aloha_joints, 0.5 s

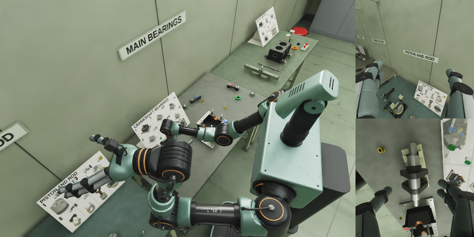R joints 36 -11 56 -17 -99 38, 577 -173 166, -9 -15 -98, 84 -54 1, 95, tips 0 -57 145, 12 56 146, -12 55 147. L joints 77 16 118 1 -115 91, 557 352 878, 95 25 -17, 25 -97 -6, 126, tips 0 75 145, 12 -74 147, -12 -74 147. Torso joints 919. Base. Camera 226 481 1315, 28 -58 -77, -93 -36 -7
[1.340, 0.275, 2.066, 0.019, -2.007, 1.581, 1.00, 0.000, 0.075, 0.145, 0.012, -0.074, 0.147, -0.012, -0.074, 0.147, 0.634, -0.192, 0.978, -0.300, -1.724, 0.663, 0.75, 0.000, -0.057, 0.145, 0.012, 0.056, 0.146, -0.012, 0.055, 0.147, 0.919, 0.000, 0.000, 0.000]

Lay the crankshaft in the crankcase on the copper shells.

[1.340, 0.275, 2.066, 0.019, -2.007, 1.581, 1.00, 0.000, 0.075, 0.145, 0.012, -0.074, 0.147, -0.012, -0.074, 0.147, 0.636, -0.171, 0.844, -0.282, -1.604, 0.687, 0.76, 0.000, -0.057, 0.146, 0.012, 0.055, 0.147, -0.012, 0.056, 0.147, 0.919, 0.000, 0.000, 0.000]
